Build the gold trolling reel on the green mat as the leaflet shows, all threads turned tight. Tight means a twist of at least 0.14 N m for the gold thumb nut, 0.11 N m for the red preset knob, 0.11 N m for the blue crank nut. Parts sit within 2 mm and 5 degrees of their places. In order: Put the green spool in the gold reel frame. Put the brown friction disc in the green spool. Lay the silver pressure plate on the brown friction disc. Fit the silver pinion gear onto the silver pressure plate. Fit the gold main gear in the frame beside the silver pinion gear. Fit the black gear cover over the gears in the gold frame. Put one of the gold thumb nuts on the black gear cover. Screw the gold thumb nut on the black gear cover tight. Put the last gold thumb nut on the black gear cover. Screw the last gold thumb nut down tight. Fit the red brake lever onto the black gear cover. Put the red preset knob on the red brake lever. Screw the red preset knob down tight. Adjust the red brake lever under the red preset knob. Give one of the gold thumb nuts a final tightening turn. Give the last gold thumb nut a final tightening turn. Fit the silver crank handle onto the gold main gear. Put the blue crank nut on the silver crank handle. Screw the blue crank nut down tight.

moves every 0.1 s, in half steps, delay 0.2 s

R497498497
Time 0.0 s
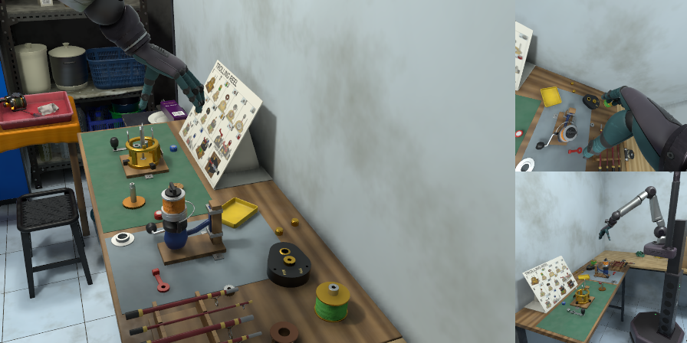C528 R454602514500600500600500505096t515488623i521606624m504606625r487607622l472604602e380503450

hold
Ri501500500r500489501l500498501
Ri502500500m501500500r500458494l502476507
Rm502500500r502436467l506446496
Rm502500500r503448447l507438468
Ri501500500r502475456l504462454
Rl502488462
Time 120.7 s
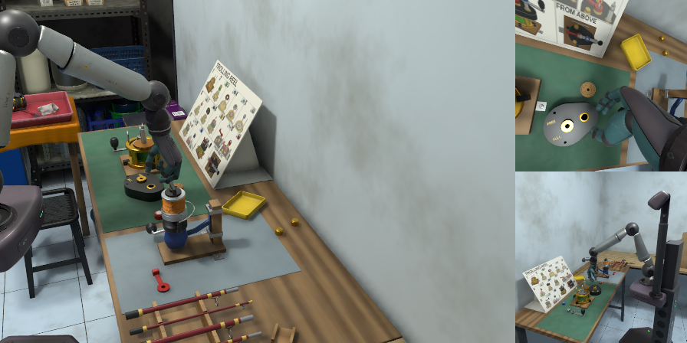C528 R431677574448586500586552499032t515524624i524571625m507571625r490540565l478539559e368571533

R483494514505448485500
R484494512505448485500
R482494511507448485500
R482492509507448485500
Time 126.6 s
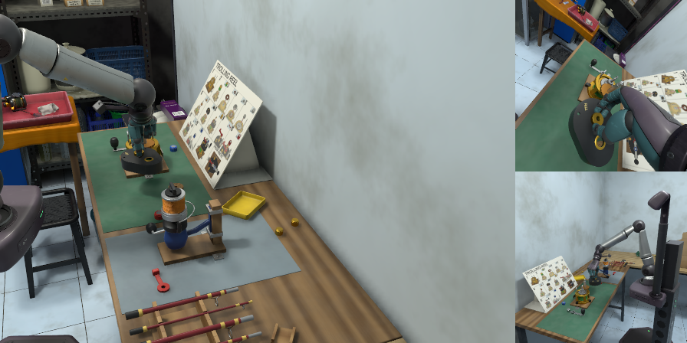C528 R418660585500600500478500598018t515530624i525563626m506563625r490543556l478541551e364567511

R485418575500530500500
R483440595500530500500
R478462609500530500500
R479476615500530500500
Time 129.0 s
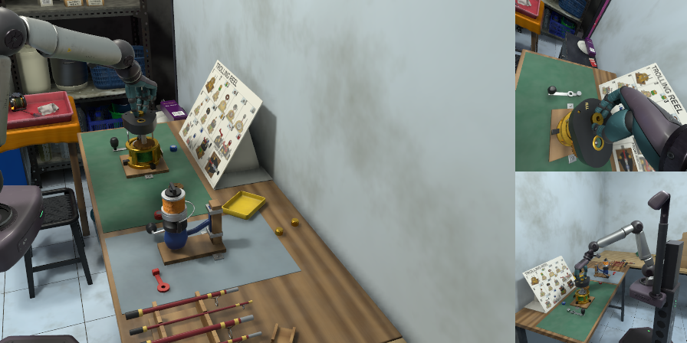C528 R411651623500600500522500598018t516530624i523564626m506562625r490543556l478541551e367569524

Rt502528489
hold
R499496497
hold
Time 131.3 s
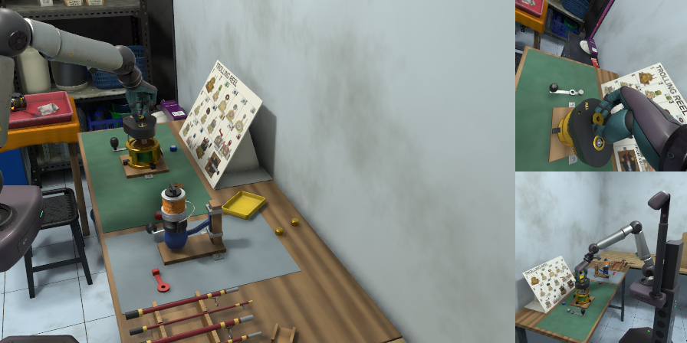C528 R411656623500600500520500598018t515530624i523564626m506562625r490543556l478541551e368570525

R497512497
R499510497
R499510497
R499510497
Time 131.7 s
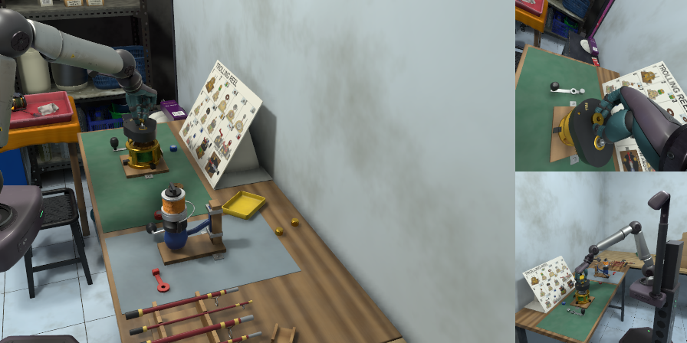C528 R411658623500600500520500598018t514530624i523564626m506563625r490543556l478541551e369570525

R499512497
R499512497
R498512499
R498512499
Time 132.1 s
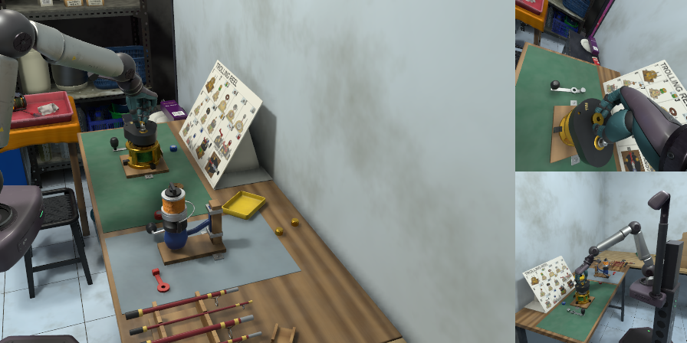C528 R411661623500600500520500598018t514530624i523564626m506563625r490543556l478541551e370570526

R497512497
R497512497
R499510497
R498510499
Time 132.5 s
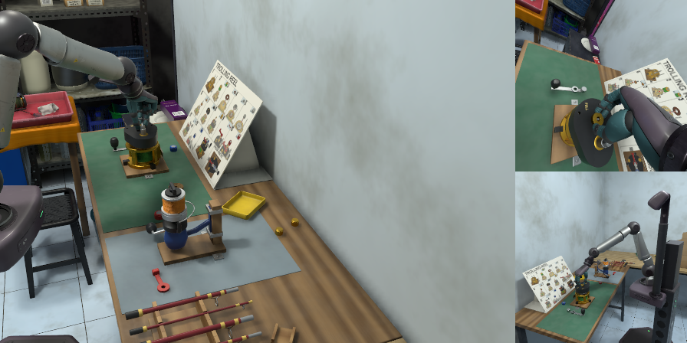C528 R411663623500600500520500598018t514530624i523564626m506563625r490543556l478541551e371571526

R499512497
R499512497
R499510497
hold
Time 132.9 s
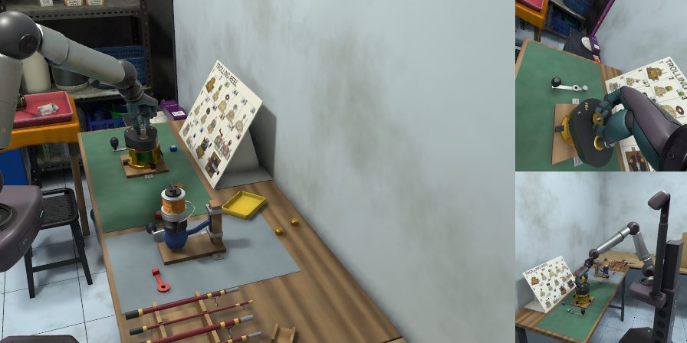C528 R411666623500600500520500598018t514530624i523564626m506563625r490543556l478541551e372571527

hold
hold
R497500497t502518494i498488496m500493497
Rt500504499i500497499m500498499
Rt500498500i500502500m500501500
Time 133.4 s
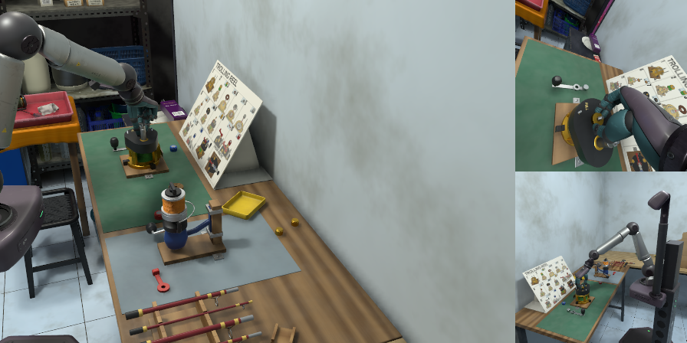C528 R411667623500600500520500598018t514530624i523564626m506563625r490543556l478541551e373572527

Rt500497500i500504500m500504500
Rt500495500i500506500m500506500r500500501l500500501
R498498499t500495500m500506500r500500503
Rt500498500i500502500m501503500r500499503l501498505
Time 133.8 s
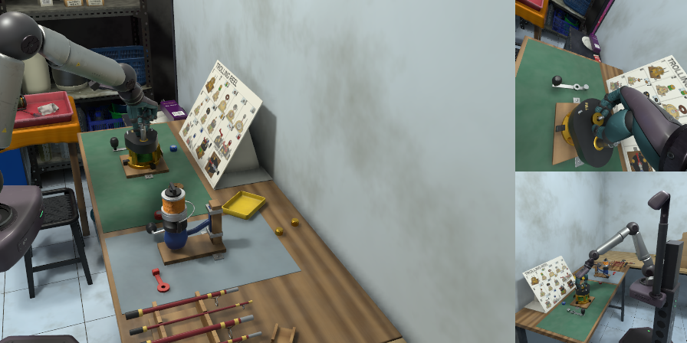C528 R411667623500600500520500598024t514527624i523567626m506565625r490543556l478541551e373572527

Rr500498507l500499503
R499498497r500499504l501497504
Rr500500504l501498503
Rr500500502l501499503
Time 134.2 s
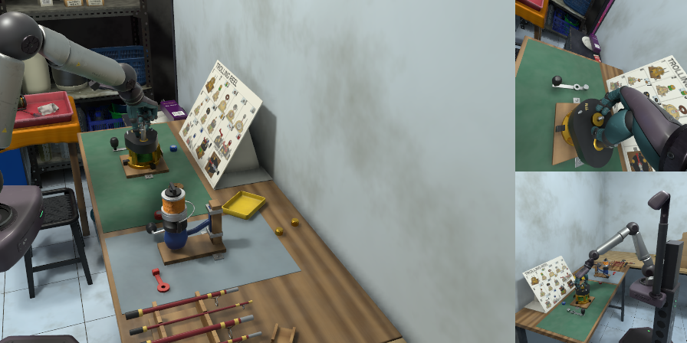C528 R411667623500600500520500598031t514524624i523570626m506570625r490541561l478540555e373572527

Rr500500502
Rr500500502
Rr500500502l500500501
R499492497r500499501
R499474497
R498454499l500501501
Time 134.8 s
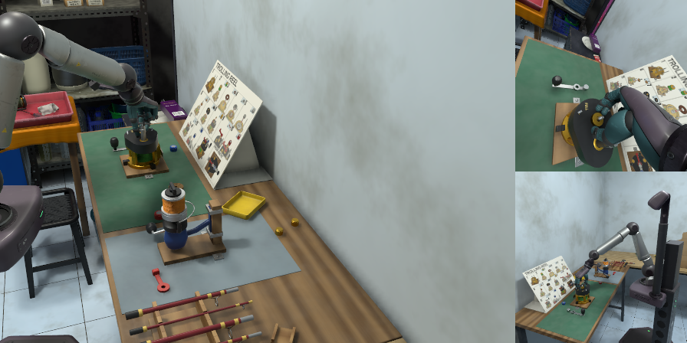C528 R411667623500600500520500598031t514524624i523570626m507570625r490541566l479538559e373572527

R498444499
R499448497
R499468497
hold
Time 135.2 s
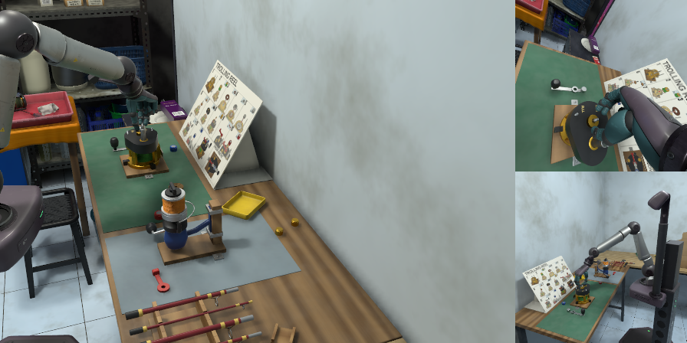C528 R411660623501600500520500598031t514524624i523570626m507570625r490540566l478539560e369570525

hold
hold
hold
Rt500498500i500502500m500498499
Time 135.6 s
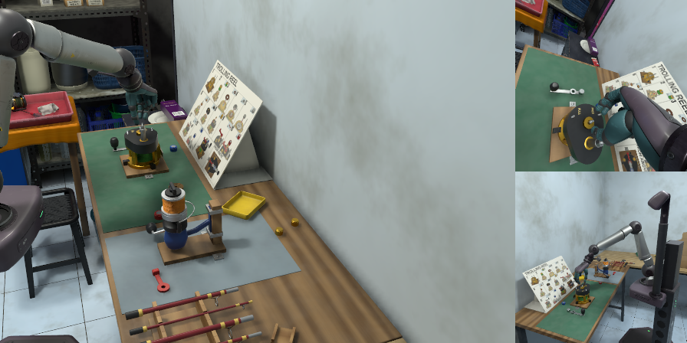C528 R411657623500600500520500598031t514524624i523570626m507570625r490540566l478539560e369570525

Rt500489502i498513502m499487491
Rt500476501i496526501m498478475
Rt501469499i496531498m499477458
Rt501474497i495523496m499487464
hold
Ri496504498m501499490
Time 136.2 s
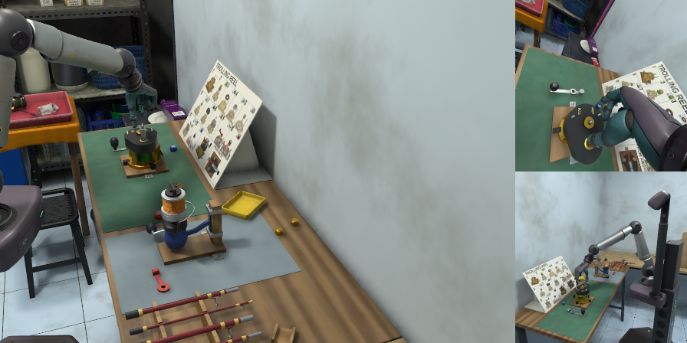C528 R411657623500600500520500598059t515498625i521598626m504545591r490540566l478539560e369570525

Rm501500495
Rt500501501i499498501m501500496
R499482496t500504501i499495501
R502462494t500505501i499495500
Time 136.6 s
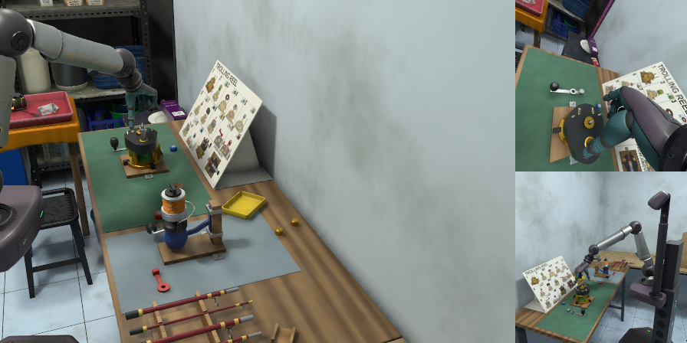C528 R411657623500600500520500598070t515488623i516603625m506543576r490540566l478539560e369570525

R528450484500508500500t500507501i500494500
R562456469500518500500i500495500
R601468452500526500500i500494500
R624478440500530500500i500494500
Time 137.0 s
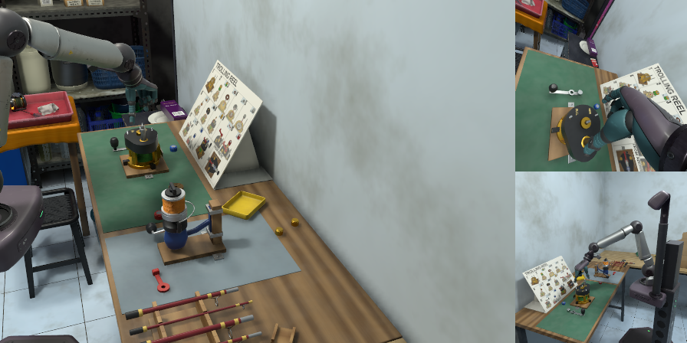C528 R414651622501600500523500597061t515494624i515596625m506543575r490540566l478539560e367569523

R639484432500534500500i500494500
R644488430500536500500t500501499i500494500
R646488430500536500500t500504500i500494500
R644488430500536500500t500505500i500494500
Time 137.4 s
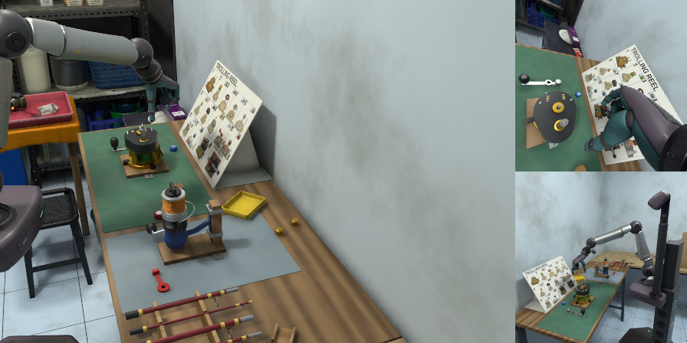C528 R436647612500600500541500591055t515497625i515589625m506543575r490540566l478539560e372570522

R643486432500534500500t500505500i500494500
R644486430501534498500t500504500i500495500
R644486430501536498500t500504500i500495500
R642486429501536498500t500504500i500495500
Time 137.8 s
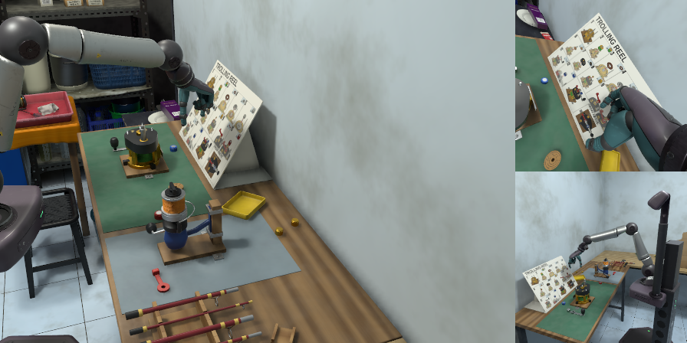C528 R462645600499600500560501580045t516502625i515581625m506543575r490540566l478539560e381575523

R641494431500536500500t500504500i500495500
R641506433500534500500t500504500i500495500
R619546443500534500500t500504500i500495500
R587590456499534497500t500504500i500496500
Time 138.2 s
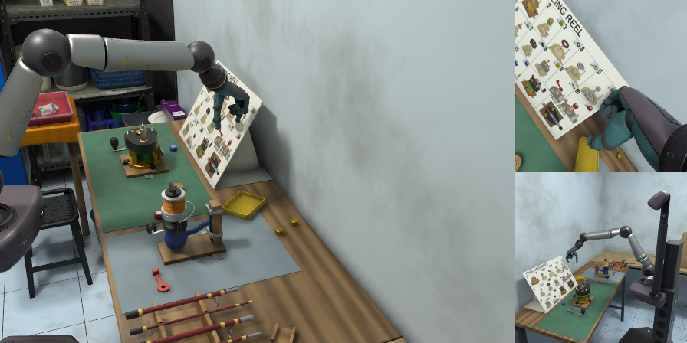C528 R488644588499600500576501565038t516507625i515576625m506543575r490540566l478539560e394584526

R548628475499532497500t500505500i500496500
R518646489501526498500t500505500i500496500
R501644496501516498500t500505500i500496500
R496630499501508498500t500505500i500496500
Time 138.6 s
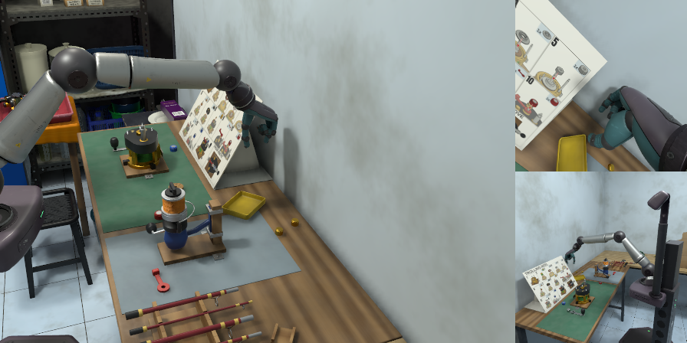C528 R503660581499600500587501549030t515512625i515571625m506543574r490540566l478539560e402592530

R496604499t500505500i500496500
R496578499t500505500i500496500
R498546499t500505500i500495500
Rt500505500i500495500
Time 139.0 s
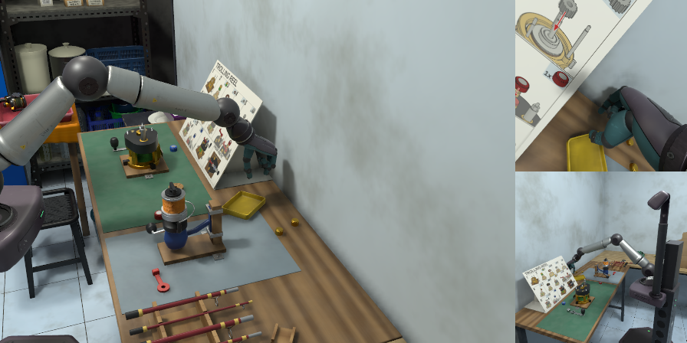C528 R504683581500600500590500544022t516518625i516566625m506543574r490540566l478539560e405597533

Rt499505500i500495500
R497498497t499506500i500495500
Rt499506500i500495500
Rt500506500i501495500
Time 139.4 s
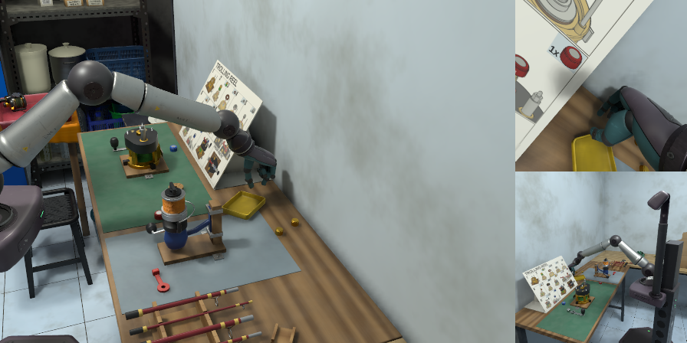C528 R503687581500600500590500544013t515523625i516560626m506543574r490540566l478539560e406598533

Rt500506500i500495500
Rt500506500i500495500
Rt500506500i500495500
Rt500506500i500499500
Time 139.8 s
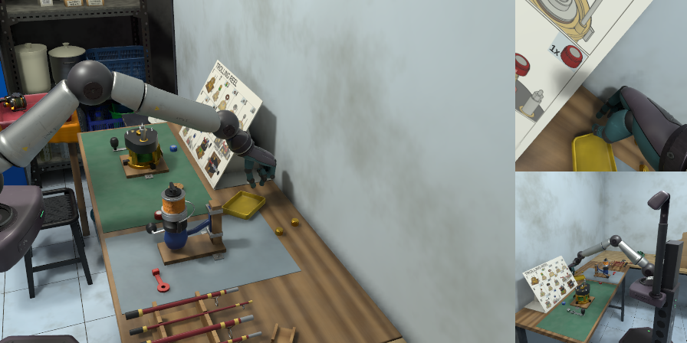C528 R503687581500600500590500544003t515531625i516555626m506543574r490540566l478539560e406598533

R498500499i500503500
R498504499
R499516497
R499530497
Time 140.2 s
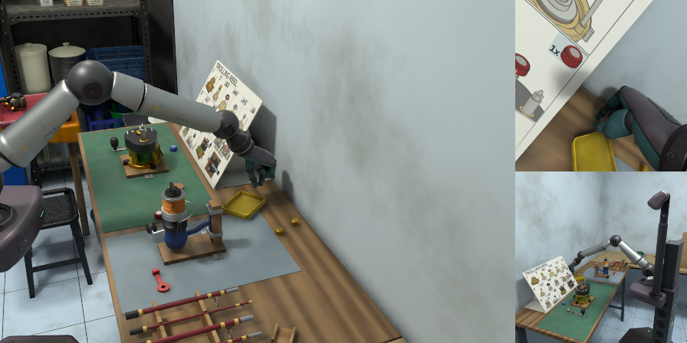C528 R503687581500600500590500544000t515537625i516553626m506543574r490540566l478539560e406598533

R497536495
R494532492
R490520484
R488508479
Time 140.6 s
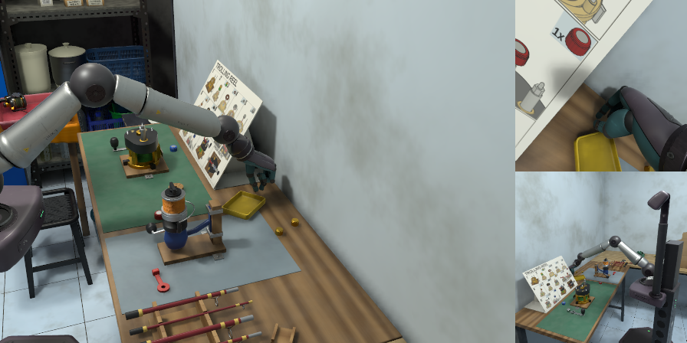C528 R503693580500600500590500544000t515537625i516555626m506543574r490540566l478539560e408600533

R486500477
R487498475
R485498474
R485500474
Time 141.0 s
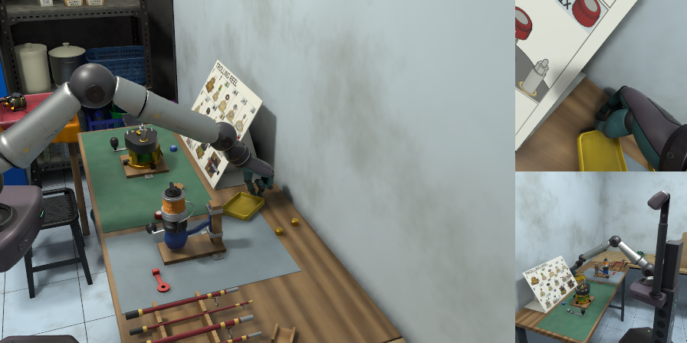C528 R502694577500600500590500544000t515538625i516555626m506543574r490540566l478539560e407599531

R487498475
R486498477
R484498476
R485498474
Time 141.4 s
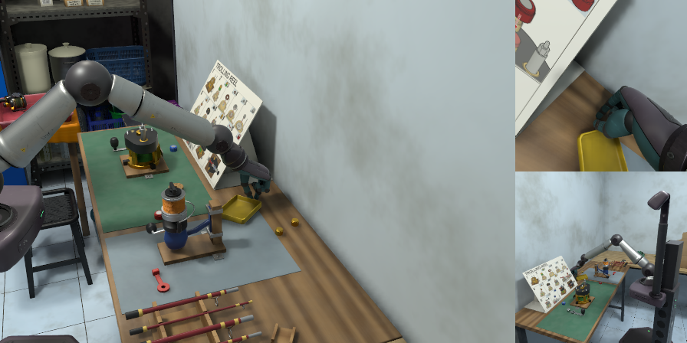C528 R499695573500600500590500544000t515538625i516555626m506543574r490540566l478539560e406596528

R490482480
R496462492
R499448502
R501444504
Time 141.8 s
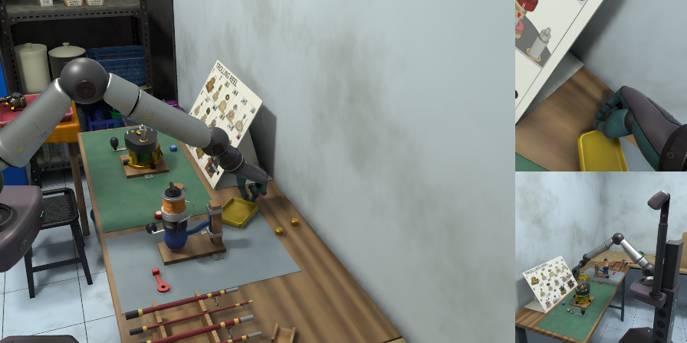C528 R497693569500600500590500544000t515538625i516555626m506543574r490540566l478539560e404593526

R499458502
R500476500
hold
hold
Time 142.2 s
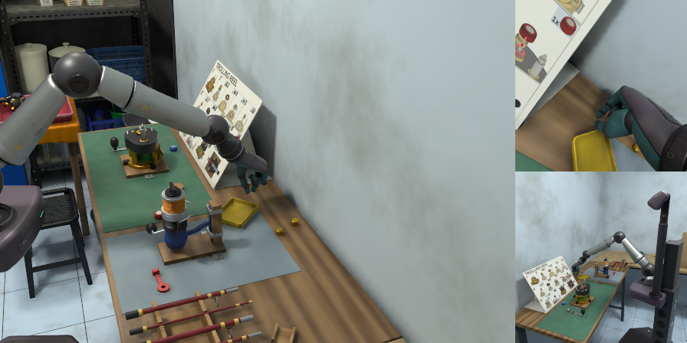C528 R498685570500600500590500544000t515538625i516555626m506543574r490540566l478539560e402591526

hold
R499478497
R502460494502504501500t500495500i499506500
R516454482504520501500t500486500i499515500
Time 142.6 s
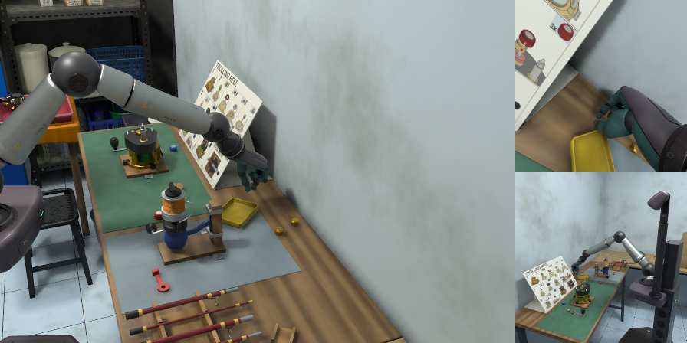C528 R498684570500600500590500544000t515538625i516555626m506543574r490540566l478539560e402591526

R530468470508538502500
R544486459511550504500
R548498454514552502500
R549504452512552502500
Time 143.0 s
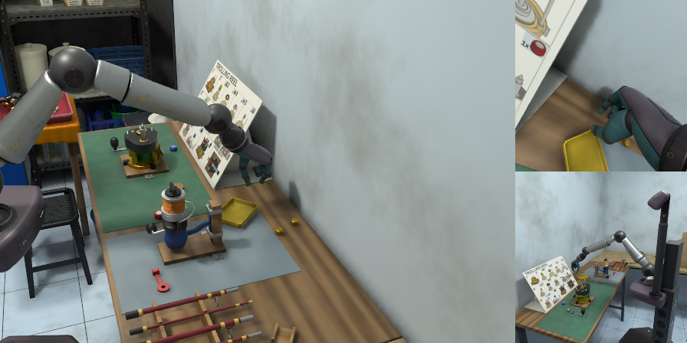C528 R502678566499600504596500527017t515525625i516569626m506543575r490540566l478539560e400590529

R549504452513552500500
R548504454513554500500
R548506454513554498500
R548506454511554497500
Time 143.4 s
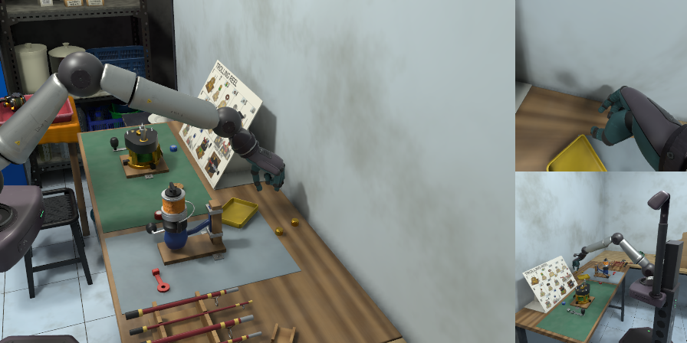C528 R512679558500599513600500494018t515524625i515570626m506543575r490540566l478539560e403595534

R548506454512554495500
R548506454512554495500
R545508456511552493500
R537516463508544494500
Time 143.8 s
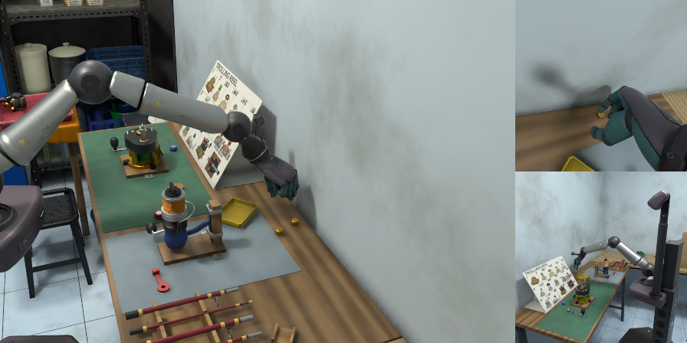C528 R521680551507598519592501462018t515524625i515570626m506543575r490540566l478539560e406602540

R525524474506532495500
R511520485503520497500
hold
hold
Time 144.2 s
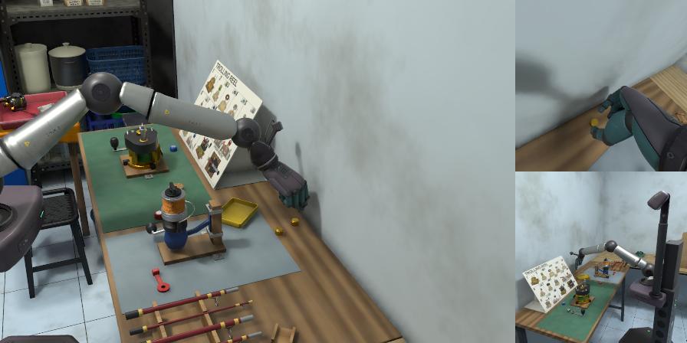C528 R527684546514597521581500442018t515524625i515570626m506543575r490540566l478539560e410609544

hold
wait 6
R501514496502500501500
R502532494
R502546492
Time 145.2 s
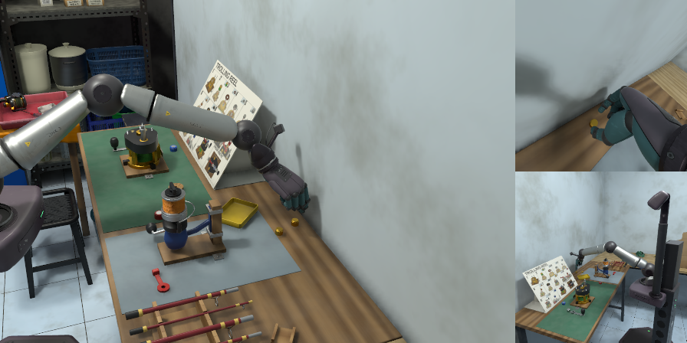C528 R527685546515597521581500441018t515524625i515570626m506543575r490540566l478539560e410610544

R502544494t500507500i500493500
R499534496
R499526497i500493500
R498514499t500505500i500493500
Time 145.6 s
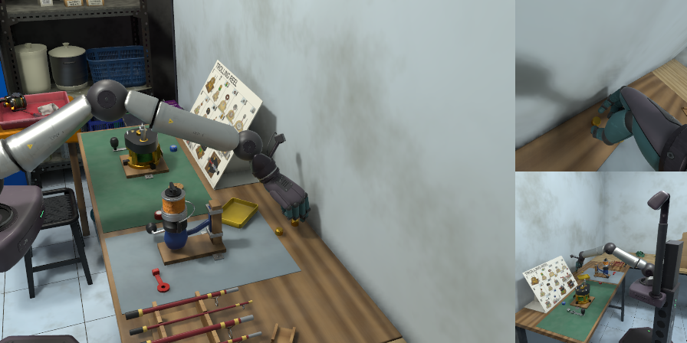C528 R527693545515597521581501441011t515528625i516566626m506543575r490540566l478539560e412614544

Rt500505500i500493500
Rt500502499i500496499
Rt500506498i501493497m500500499r500500499l501500499
Rt501511496i502489495m500500497r500500497l501500497
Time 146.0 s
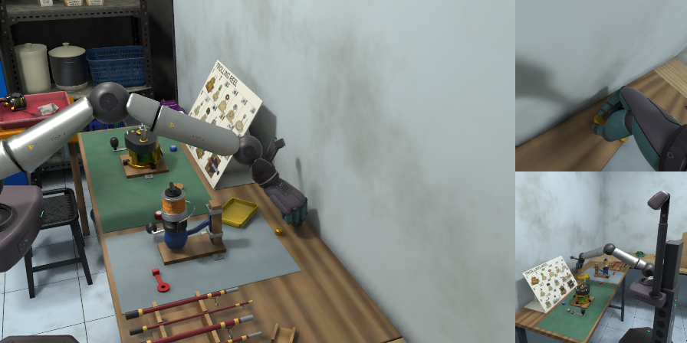C528 R527694545515597521581500441007t515530625i515561627m506543575r490540566l478539560e412614545

Rt501513496i502489496
Ri502489496m500500497r500500497l501500497
Rm500500497r500500497l501500497
Rm500500497
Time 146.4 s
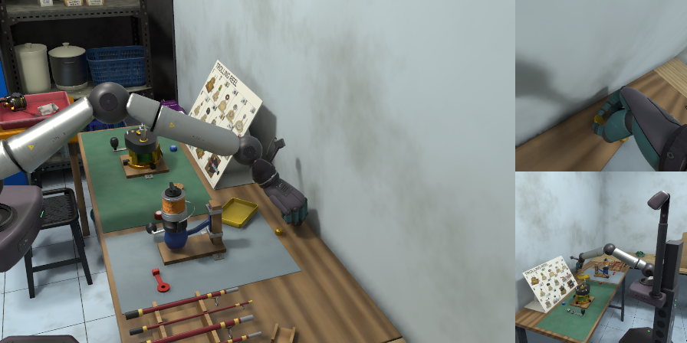C528 R527695545515597521581501441006t515531624i516561625m506543572r490540563l479539557e412615545

Rm500500497r500500497l500500498
Rm500500497r500501497l500500498
R499494497
R496476499501498498500m500500497r500501498l500501498
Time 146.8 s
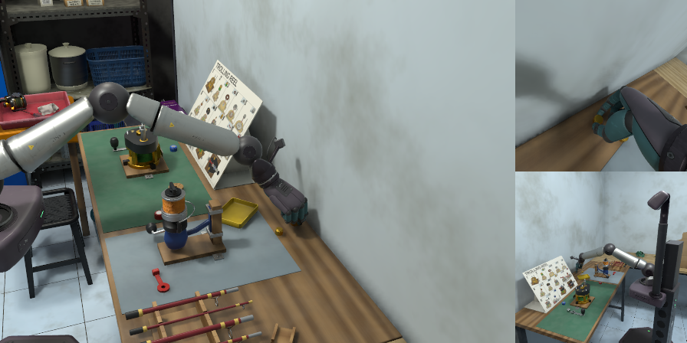C528 R527695545515597521581501441006t515531624i516561625m507544568r490540559l479540554e412614545

R489456503501496498500
R462442520501482498500m500500497r500501498
R434440538500468500500
R402442557500454500500m500501498r499501499l500501499
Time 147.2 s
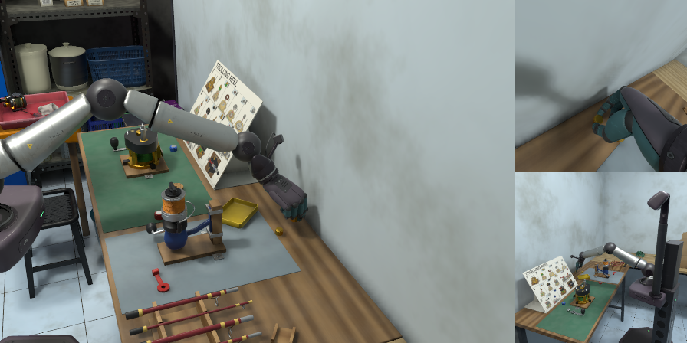C528 R525689546515596522583500444006t515531624i516561625m507544565r490541557l479540552e410609544

R382446570500448500500
R370448579500444500500
R368448580500442500500r500502499
R370448581499442502500
